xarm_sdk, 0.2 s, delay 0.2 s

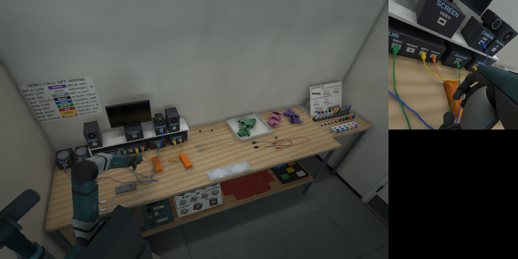R 187 -500 144, 10 -4 -99, 8 -100 5, 14, tips 17 26 107, 17 68 108, 6 43 74. Base. Camera -524 179 1282, 31 -69 -66, -90 -43 3
arm.set_servo_cartesian([187.2, -499.8, 143.8, 177.2, -5.8, 5.2])
arm.set_gripper_position(128)
arm.move_thumb(17.0, 26.2, 106.6)
arm.move_index(17.4, 68.0, 107.7)
arm.move_middle(6.3, 43.4, 74.2)
base.move(0.0, 0.0, 0.0)

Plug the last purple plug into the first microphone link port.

arm.set_servo_cartesian([120.7, -515.5, 104.0, 176.2, 16.6, 24.9])
arm.set_gripper_position(127)
arm.move_thumb(17.0, 26.4, 106.6)
arm.move_index(17.5, 68.4, 107.1)
arm.move_middle(6.3, 43.6, 73.9)
